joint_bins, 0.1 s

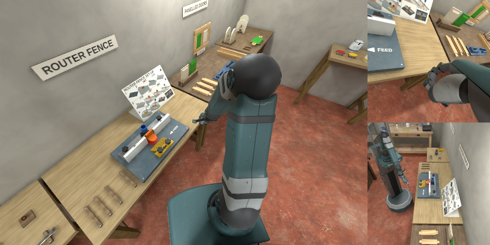R joints 8 27 128 -2 0, 511 -46 223, -16 3 -99, 98 -14 -16, 0, tips 33 78 95, 29 110 121, 5 40 64. Torso joints 830. Base. Camera 15 160 925, 62 -11 -78, -17 -99 0

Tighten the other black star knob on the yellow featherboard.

done
